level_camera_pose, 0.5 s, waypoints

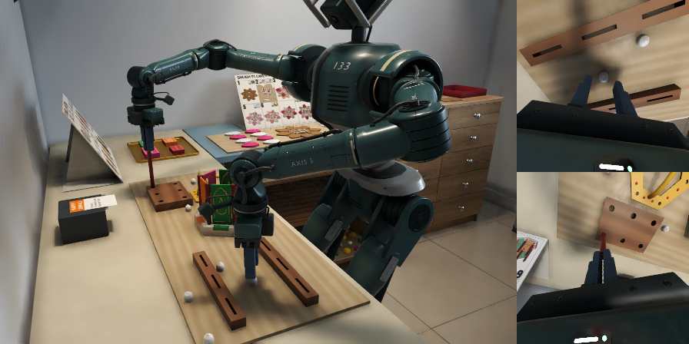R -340 349 1207, 0 100 0, 81 0 -58, 5. L -20 461 717, 1 100 0, 10 0 99, 38. Base. Camera 1294, 0 34 94, 100 1 0
R415587552500600500581500442005 L495615429501600500510500599038 B500500500

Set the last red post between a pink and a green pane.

R426569545500600500571500429000
